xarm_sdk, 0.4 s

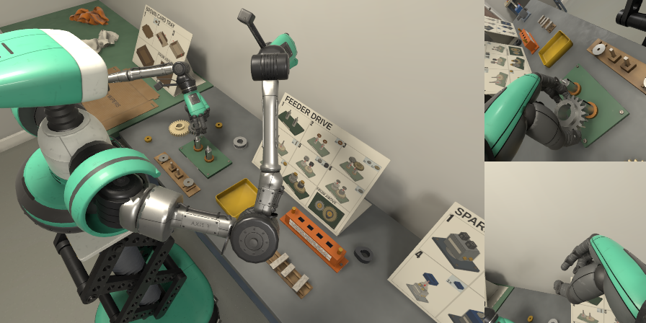R 493 -157 516, 17 77 -62, 98 -5 20, 10, tips 15 29 124, 15 64 125, 6 44 74, -10 41 66, -21 39 59. L 429 131 108, 1 0 -100, 17 99 0, 54, tips 16 -11 125, 25 -79 125, 5 -79 125, -10 -43 56, -22 -42 51. Base. Camera -30 -687 938, 43 51 -75, 76 -65 0
right.set_servo_cartesian([492.8, -156.6, 515.7, 161.7, -49.5, 100.9])
right.set_gripper_position(85)
right.move_thumb(15.1, 29.3, 124.3)
right.move_index(15.1, 64.0, 125.3)
right.move_middle(6.3, 43.8, 74.5)
right.move_ring(-9.7, 40.6, 66.1)
right.move_little(-21.3, 38.5, 59.3)
left.set_servo_cartesian([428.7, 130.6, 108.5, -180.0, 0.6, 170.1])
left.set_gripper_position(474)
left.move_thumb(15.6, -10.8, 124.6)
left.move_index(25.0, -79.4, 125.3)
left.move_middle(4.6, -79.4, 124.8)
left.move_ring(-10.3, -42.8, 56.1)
left.move_little(-22.2, -42.0, 51.0)
base.move(0.0, 0.0, 0.0)

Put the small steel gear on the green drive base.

right.set_servo_cartesian([492.3, -156.8, 516.0, 161.7, -49.5, 100.9])
right.set_gripper_position(84)
right.move_thumb(15.2, 29.4, 124.2)
right.move_index(15.6, 64.3, 125.2)
right.move_middle(6.2, 43.7, 74.5)
right.move_ring(-9.7, 40.7, 66.2)
right.move_little(-21.1, 38.5, 58.7)
left.set_servo_cartesian([412.2, 113.9, 111.0, -180.1, 0.3, 153.0])
left.set_gripper_position(342)
left.move_thumb(16.6, -44.9, 117.6)
left.move_index(20.0, -58.4, 121.3)
left.move_middle(7.6, -62.4, 120.8)
left.move_ring(-10.7, -42.2, 55.9)
left.move_little(-21.8, -42.0, 51.0)
base.move(-0.1, -0.1, 0.0)
